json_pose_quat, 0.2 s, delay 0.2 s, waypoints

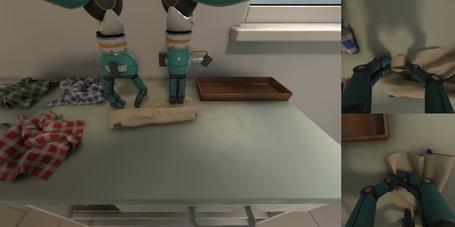R 517 -18 821, 1 0 -100, -100 1 -1, 0, tips 0 -4 141, 12 6 144, -12 6 144. L 497 124 817, -1 1 -100, 4 -100 -1, 28, tips 0 23 146, 12 -22 147, -12 -22 147. Base. Head 0 42. Camera 191 0 1050, 74 0 -67, 0 -100 0
{"right": {"position": [0.517, -0.018, 0.821], "rotation": [0.003, -0.703, 0.711, -0.002], "gripper": 0.000, "thumb": [0.000, -0.004, 0.141], "index": [0.012, 0.006, 0.144], "middle": [-0.012, 0.006, 0.144]}, "left": {"position": [0.497, 0.124, 0.817], "rotation": [0.003, -1.000, -0.019, 0.004], "gripper": 0.028, "thumb": [0.000, 0.023, 0.146], "index": [0.012, -0.022, 0.147], "middle": [-0.012, -0.022, 0.147]}, "base": [0.000, 0.000, 0.000], "head": [-0.002, 0.733]}

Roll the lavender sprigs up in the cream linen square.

{"right": {"position": [0.518, -0.018, 0.821], "rotation": [0.006, -0.703, 0.711, -0.005], "thumb": [0.000, 0.011, 0.132], "index": [0.012, -0.007, 0.138], "middle": [-0.012, -0.008, 0.137]}, "left": {"position": [0.496, 0.125, 0.815], "rotation": [0.003, -1.000, -0.026, 0.005], "gripper": 0.000, "thumb": [0.000, 0.004, 0.139], "index": [0.012, -0.007, 0.143], "middle": [-0.012, -0.008, 0.143]}}
